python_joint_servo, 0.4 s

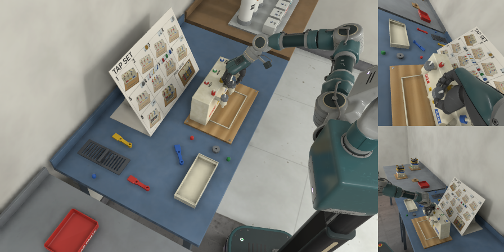R joints 74 110 -101 94 131 -41 -65, 319 -548 981, -1 0 -100, 92 40 -1, 25, tips 14 26 124, 24 66 125, 6 66 125, -10 41 58, -21 40 53. Torso joints 795. Base. Camera 469 510 2042, 1 -60 -80, -99 -11 7
arm.servo_j([1.299, 1.924, -1.766, 1.635, 2.290, -0.721, -1.135])
arm.gripper.move(0.025)
arm.move_thumb(0.014, 0.026, 0.124)
arm.move_index(0.024, 0.066, 0.125)
arm.move_middle(0.006, 0.066, 0.125)
arm.move_ring(-0.010, 0.041, 0.058)
arm.move_little(-0.021, 0.040, 0.053)
torso.move(0.795)
base.move(0.000, 0.000, 0.000)

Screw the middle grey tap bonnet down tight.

arm.servo_j([0.966, 1.987, -1.600, 1.823, 2.002, -0.328, -0.448])
arm.gripper.move(0.010)
arm.move_thumb(0.018, 0.046, 0.118)
arm.move_index(0.023, 0.056, 0.123)
arm.move_middle(0.006, 0.058, 0.122)
arm.move_ring(-0.010, 0.041, 0.057)
arm.move_little(-0.021, 0.041, 0.052)
